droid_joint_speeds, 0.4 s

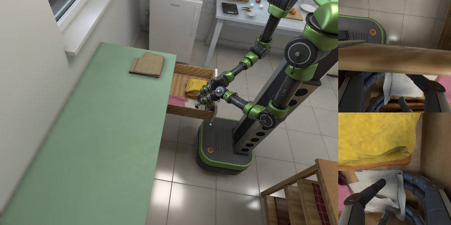R joints -45 -18 91 -40 -48 -114, 324 -56 36, 3 0 -100, -100 1 -3, 36, tips 0 -27 146, 12 26 147, -12 26 146. L joints -48 -17 90 -41 -50 -112, 324 38 36, 4 0 -100, 100 0 4, 36, tips 0 27 146, 12 -26 147, -12 -26 147. Torso joints 657. Base. Camera 558 920 1190, 0 -58 -82, -99 -13 9

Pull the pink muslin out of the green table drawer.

[0.02, 0.01, 0.00, 0.01, 0.00, -0.02, 0.71, 0.000, 0.000, 0.000, 0.000, 0.000, 0.000, 0.000, 0.000, 0.000, 0.02, 0.01, -0.01, 0.00, 0.01, -0.01, 0.71, 0.000, 0.000, 0.000, 0.000, 0.000, 0.000, 0.000, 0.000, 0.000, 0.000, 0.000, 0.000, 0.000]
